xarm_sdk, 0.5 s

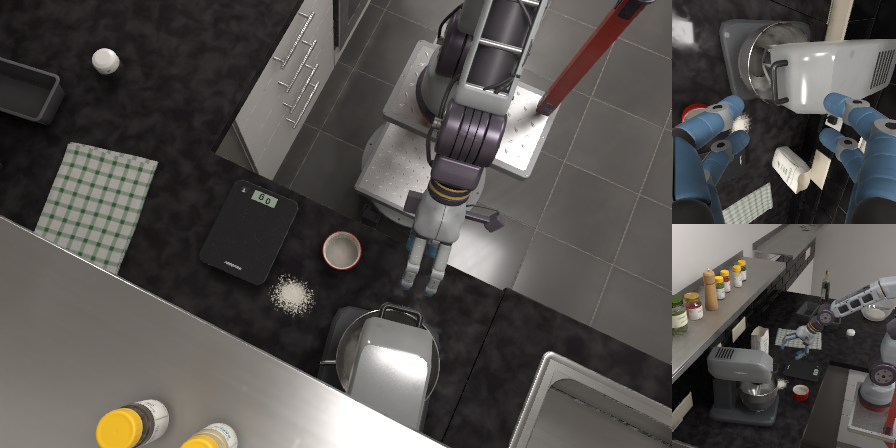R 576 73 405, 57 11 -82, 80 16 58, 70, tips 18 -43 147, 18 43 147, -18 43 147, -18 -43 147. Camera 761 17 1259, -21 -11 -97, -44 90 0
arm.set_servo_cartesian([576.3, 72.6, 405.1, 144.8, 0.2, 101.1])
arm.set_gripper_position(471)
arm.move_thumb(18.2, -42.8, 146.7)
arm.move_index(18.4, 43.0, 146.8)
arm.move_middle(-18.4, 42.6, 146.7)
arm.move_ring(-18.4, -42.9, 146.6)

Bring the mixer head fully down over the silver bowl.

finish()
